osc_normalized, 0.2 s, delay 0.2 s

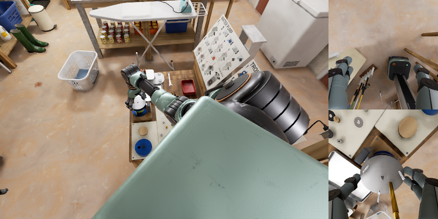R 558 -356 940, 3 0 -100, 0 100 0, 91, tips 0 -57 145, 12 51 147, -12 51 146. L 552 337 1085, 0 0 -100, 0 -100 0, 126, tips 0 75 145, 12 -74 147, -12 -74 147. Base. Head -50 57. Camera 101 -54 1674, 35 -42 -84, -76 -64 0

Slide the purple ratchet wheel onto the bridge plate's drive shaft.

[-0.068, -0.026, 0.113, 0.006, 0.003, -0.068, -0.62, 0.000, 0.000, 0.000, 0.000, 0.027, 0.000, 0.000, 0.027, 0.000, 0.000, 0.000, 0.000, 0.000, 0.000, 0.000, -1.00, 0.000, 0.000, 0.000, 0.000, 0.000, 0.000, 0.000, 0.000, 0.000, 0.000, 0.000, 0.000, 0.000, 0.000]
